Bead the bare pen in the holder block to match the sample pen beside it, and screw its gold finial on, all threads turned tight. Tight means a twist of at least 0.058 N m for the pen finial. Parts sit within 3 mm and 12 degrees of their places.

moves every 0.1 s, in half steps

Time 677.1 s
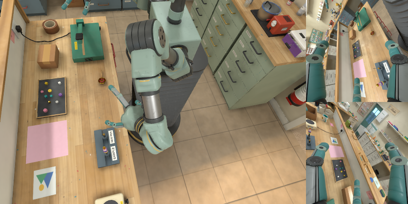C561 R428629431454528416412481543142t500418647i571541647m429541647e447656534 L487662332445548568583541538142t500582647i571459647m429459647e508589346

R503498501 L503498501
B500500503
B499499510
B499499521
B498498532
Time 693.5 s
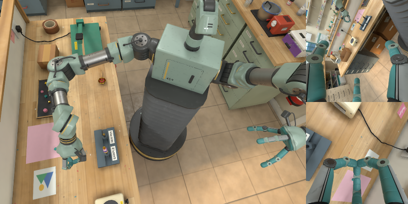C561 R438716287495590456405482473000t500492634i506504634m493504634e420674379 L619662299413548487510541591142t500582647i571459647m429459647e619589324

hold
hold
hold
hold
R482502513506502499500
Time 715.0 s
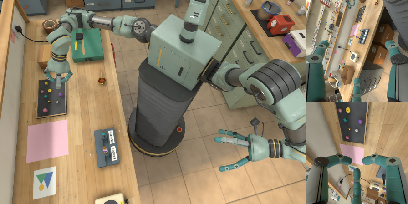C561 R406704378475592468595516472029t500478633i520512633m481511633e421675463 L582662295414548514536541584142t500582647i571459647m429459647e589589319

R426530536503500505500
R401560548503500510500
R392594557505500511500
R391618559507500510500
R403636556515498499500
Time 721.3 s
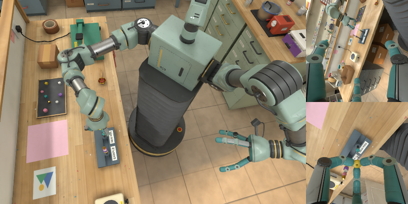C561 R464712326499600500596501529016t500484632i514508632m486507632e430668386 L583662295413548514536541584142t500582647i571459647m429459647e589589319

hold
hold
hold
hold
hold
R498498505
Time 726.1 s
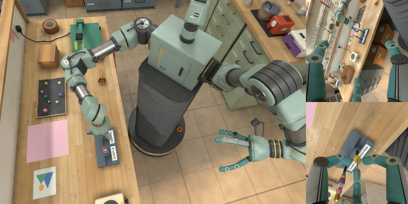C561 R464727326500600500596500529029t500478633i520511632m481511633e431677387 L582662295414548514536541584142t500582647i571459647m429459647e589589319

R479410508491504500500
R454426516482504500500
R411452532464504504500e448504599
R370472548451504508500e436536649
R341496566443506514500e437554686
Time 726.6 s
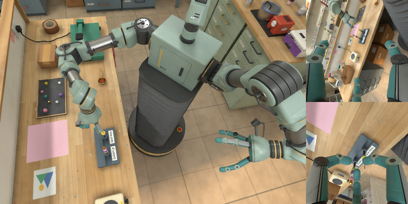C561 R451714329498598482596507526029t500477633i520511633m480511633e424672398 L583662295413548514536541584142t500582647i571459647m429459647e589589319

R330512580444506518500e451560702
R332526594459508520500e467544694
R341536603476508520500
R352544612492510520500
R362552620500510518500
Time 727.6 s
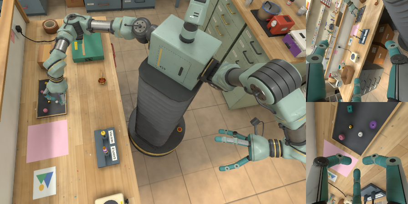C561 R398734373484596478597520516029t500477633i520511633m480511633e419679455 L582662296414548514536541584142t500582647i571459647m429459647e589589319

R439588621549506468500
R458578596539504470500
R473564569527504478500
R487540542516502488500
R495520522
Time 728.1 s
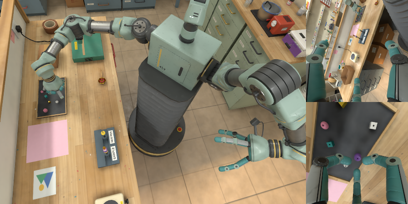C561 R391748389500600499599500516029t500477633i520511633m480511633e419680454 L582662295414548514536541584142t500582647i571459647m429459647e589589319

hold
hold
hold
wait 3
R504496498
hold
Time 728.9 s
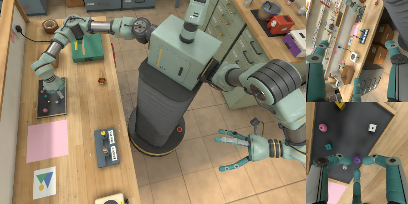C561 R391748390500600500599500516029t500477633i520511633m480511633e419680454 L582662295414548514536541584142t500582647i571459647m429459647e589589319

hold
R504506498
R503518501
R503528501
R503534501
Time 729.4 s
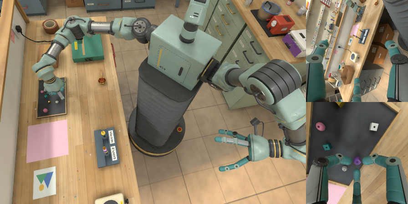C561 R391751389500600500599500516029t500477633i520511633m480511633e419681453 L582662295414548514536541584142t500582647i571459647m429459647e589589319

R503530501
R503524501
R503514501
hold
hold
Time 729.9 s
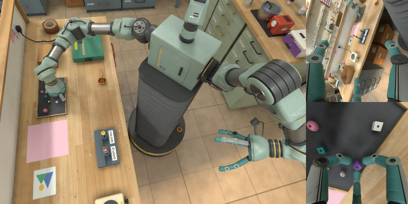C561 R391755389500600500599500516029t500477633i520511633m480511633e420683453 L582662295414548514536541584142t500582647i571459647m429459647e589589319

Rt500505500i496498500m504498500
Rt500506500
Ri496498500m504498500
Rt500504500i496498500m504498500
Rt500503500i496498500m504498500
Rt500503500i496497500m504497500
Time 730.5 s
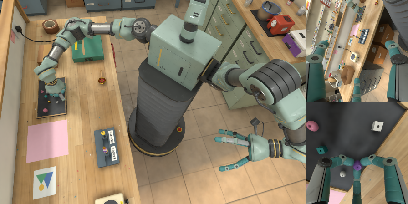C561 R391755389500600500599500516017t500484633i515509633m486508633e420683453 L582662295414548514536541584142t500582647i571459647m429459647e589589319

Rt500500499i498499498m502499498
Rt500502497i495497496m505497496
Rt500503497
hold
hold
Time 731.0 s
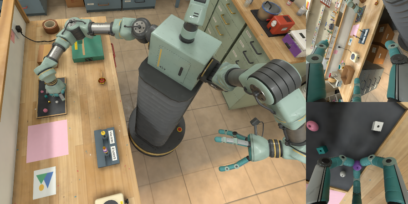C561 R391755389500600500599500516016t500484632i514508632m486507632e420683453 L582662295414548514536541584142t500582647i571459647m429459647e589589319

R504476498496498502500
R507450492494496505500
R515414471483492515500
R526388448473488526500
R543376419459482535500
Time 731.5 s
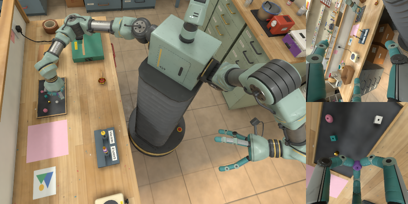C561 R393744384492599491598510520016t500484632i514508632m486507632e420680456 L582662295414548514536541584142t500582647i571459647m429459647e589589319

R557378397454480538500
R573390380455478531500
R582402371463478520500
R594412368474478510500
R605422369485478501500
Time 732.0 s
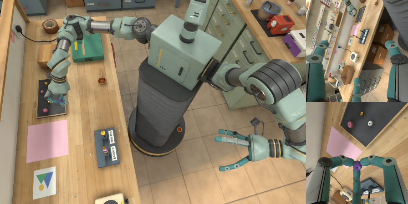C561 R406724361479591465591531528016t500484632i514508632m486507632e419678453 L582662295414548514536541584142t500582647i571459647m429459647e589589319

R617432374492476497500
R629440380497476493500
R640450390505476491500
R649458399514476487500
R658466408531476485500
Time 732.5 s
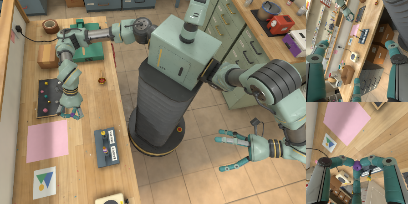C561 R431714338490593464587526542016t500484632i514508632m486507632e417678428 L582662295414548514536541584142t500582647i571459647m429459647e589589319

R662476417546476484500
R660484431554478487500
R649492446553482490500
R622498463544486494500
R592502478531490496500
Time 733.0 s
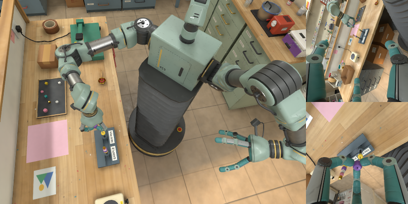C561 R459713327500600494582504557016t500484632i514508632m486507632e426669394 L583662295414548514536541584142t500582647i571459647m429459647e589589319

R556502491
R528500498508496498500
hold
hold
hold
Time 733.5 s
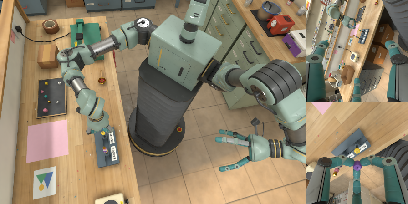C561 R464713326501600500581500559016t500484632i514508632m486507632e430668387 L582662295414548514536541584142t500582647i571459647m429459647e589589319

hold
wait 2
R500498504
R498498505
hold
hold
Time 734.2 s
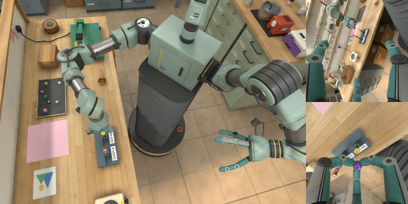C561 R464713326501600500581500559016t500484632i514508632m486507632e430668387 L583662295414548514536541584142t500582647i571459647m429459647e589589319

hold
R502498504501500502500
R501502502
R501506502
R499510503
R499512503
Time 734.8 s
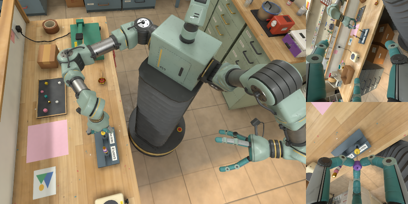C561 R464714326500600500581500559016t500484632i514508632m486507632e430668386 L583662295414548514536541584142t500582647i571459647m429459647e589589319

R499512503
R499512503t500502499i495496496m505499497
R499512503
R499512503
R499512503
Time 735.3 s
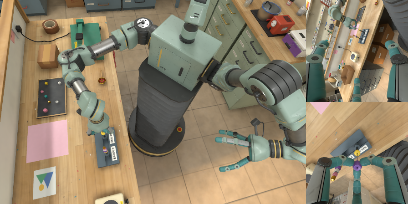C561 R464717326500600500581500559015t500484632i515507632m487508632e430670387 L583662295414548514536541584142t500582647i571459647m429459647e589589319

R501512502
hold
R502504504
Ri495498497m504498498
hold
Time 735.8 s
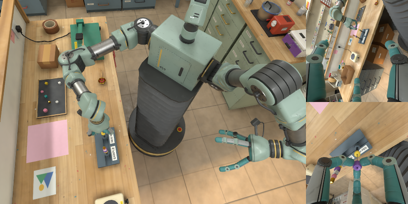C561 R464719326500600500581500559016t500484632i515507632m487508632e431671387 L582662295414548514536541584142t500582647i571459647m429459647e589589319

hold
R499500503
R499512503
R499526503
R500540504
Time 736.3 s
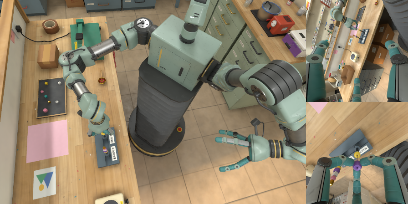C561 R464721326500600500581500559016t500484632i514507632m486508632e431672387 L583662295414548514536541584142t500582647i571459647m429459647e589589319

R500548504
R500548504
R500542504t500502499i496498498m503498498
R499526503t500501500i499499500m501499500
R499514503t500499500i501500500m499500500
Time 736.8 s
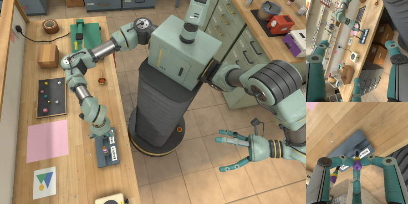C561 R464729326500600500581500559016t500484632i515508632m486507632e431678388 L582662295414548514536541584142t500582647i571459647m429459647e589589319

Rt500498500i502501500m498501500
Rt500497499m498502499
hold
Rt500499500m499501500
Rt500499501i501501500m499501501
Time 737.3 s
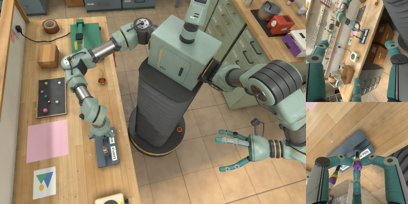C561 R464730326500600500581500559021t500481632i517508632m484509632e431678388 L583662295414548514536541584142t500582647i571459647m429459647e589589319

hold
hold
hold
hold
R502472504500502500500t500498500i501502500m498501500
R502448504498506501500
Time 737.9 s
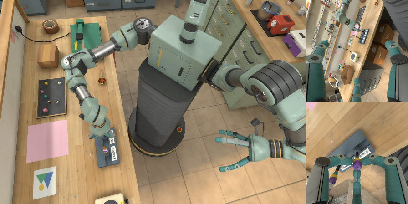C561 R464730326500600500581500559024t500480633i517510632m483510632e431678388 L582662295414548514536541584142t500582647i571459647m429459647e589589319

R499422503497508499500
R494414505496510500500t500501500
R469422515487512500500t500501500
R435436527476514501500
R392458548460516504500i500499500
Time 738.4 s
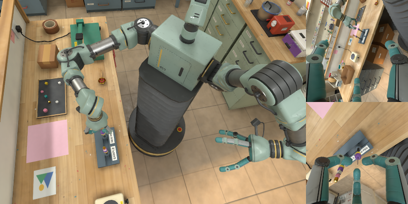C561 R461716327499600495585503553026t500479633i518511632m481511632e428670391 L583662295413548514536541584142t500582647i571459647m429459647e589589319

R359478566446518508500
R339498585444522514500
R333510596448524516500e459556709
R336520606466524517500
R344526613480524514500
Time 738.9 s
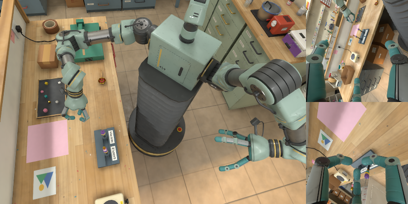C561 R432715340490593464590524537026t500479633i518510632m481511632e417678426 L582662296414548514536541584142t500582647i571459647m429459647e589589319

R352534621493526512500
R362540629501526511500
R374546639503526510500
R384550647506526508500
R397556654509526505500
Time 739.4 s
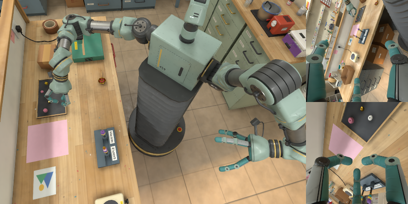C561 R405723364478591465593531521026t500479633i518510632m481511632e419677455 L582662295414548514536541584142t500582647i571459647m429459647e589589319

R408560660515524499500
R420566661526524485500
R428572659536524474500
R439578649542522462500
R452582634540520458500
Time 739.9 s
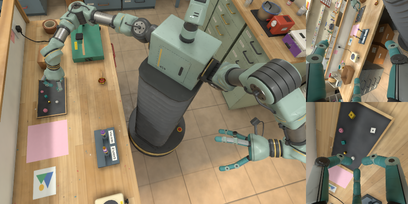C561 R389736395482597484598519511026t500479633i518510632m481511632e423673470 L582662296414548514536541584142t500582647i571459647m429459647e589589319

R467574607532516465500
R481560576523512473500
R491538546513508485500
hold
hold
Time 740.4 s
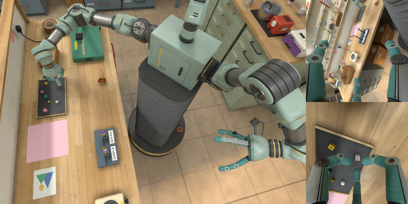C561 R385748410499600499600501504026t500479633i518510632m481511632e423675469 L582662295414549514536541584142t500582647i571459647m429459647e589589319

hold
hold
hold
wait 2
R505496497
hold
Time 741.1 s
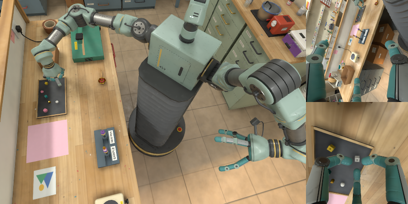C561 R385748410500600500600500504026t500479633i518510632m481511632e423675469 L582662295414548514536541584142t500582647i571459647m429459647e589589319

hold
hold
hold
R503508501
R503518501
R503528501
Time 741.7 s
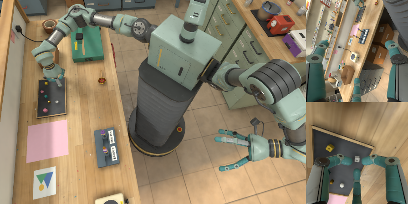C561 R385749410500600500600500504026t500479633i518510632m481511632e423676469 L582662295414548514536541584142t500582647i571459647m429459647e589589319

R503532501
R503530501
R503526501
R503516501500500500500
hold
